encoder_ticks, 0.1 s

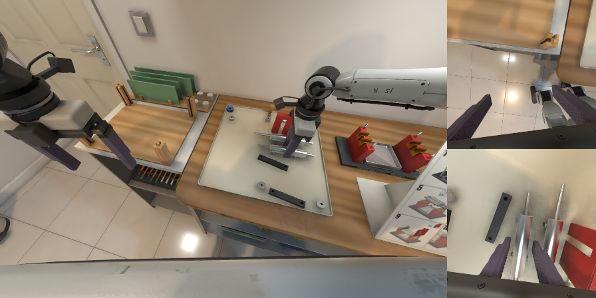R joints 99 44 -114 94 -85 72 -27, 490 -242 33, 0 0 -100, 97 -26 0, 46. L joints 98 70 -84 126 101 -99 57, 350 290 169, 0 0 -100, 0 -100 0, 128. Torso joints 390. Base. Camera 145 -1 491, 61 -1 -80, -2 -100 0
3173,2545,751,3119,1086,2866,1743,46,3166,2848,1094,3482,3192,916,2693,128,390,0,0,2048

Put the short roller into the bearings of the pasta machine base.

3164,2543,749,3117,1079,2857,1744,46,3166,2848,1094,3482,3192,916,2693,128,390,0,0,2048
